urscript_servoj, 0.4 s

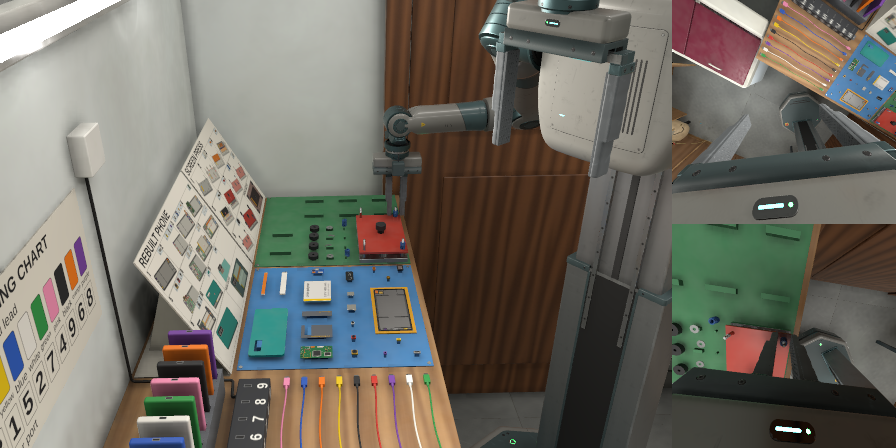R joints -52 18 53 117 -132 88 -86, 37 -600 51, 0 0 -100, -80 60 0, 23. L joints 116 37 -88 112 -64 98 -103, 500 153 562, 0 0 -100, 0 -100 0, 128. Torso joints 938. Base. Camera 1152 577 843, -54 -70 -46, -79 62 -2
servoj([-0.9150, 0.3172, 0.9264, 2.0381, -2.2985, 1.5407, -1.4935]) # right
rq_move(209) # right
servoj([2.0203, 0.6422, -1.5324, 1.9500, -1.1182, 1.7160, -1.7924]) # left
rq_move(0) # left
set_torso([0.938])
set_base([0.000, 0.000, 0.0000])

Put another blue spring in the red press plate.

servoj([-0.9565, 0.3529, 1.0366, 2.1401, -2.1954, 1.6529, -1.4439]) # right
rq_move(203) # right
servoj([2.0176, 0.6428, -1.5337, 1.9526, -1.1209, 1.7135, -1.7913]) # left
set_torso([0.940])
set_base([0.000, 0.000, 0.0004])
